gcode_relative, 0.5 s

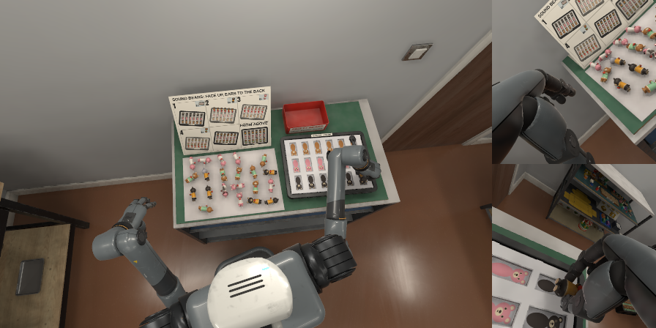R 285 -614 994, 1 0 -100, -54 -84 -1, 8, tips 16 29 123, 25 62 125, 6 45 63, -13 42 57. L 420 249 1111, 0 -1 -100, -89 45 0, 96, tips 17 13 122, 29 -106 123, 6 -107 125, -18 -107 121. Base. Camera 129 -19 2093, 33 -13 -93, -39 -92 -1

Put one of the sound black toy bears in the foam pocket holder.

T1 G91 G1 X-3.7 Y-18.1 Z-9.4 A0.0 B0.0 C-0.5 S0.0
